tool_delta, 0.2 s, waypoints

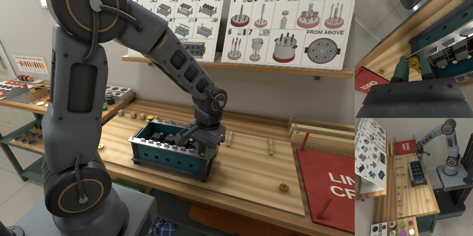R 79 413 471, 0 100 0, -71 0 70, 27. Base. Camera 560, -1 52 85, 100 3 0

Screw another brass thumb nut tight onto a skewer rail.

R500500500500500499510 B500500500
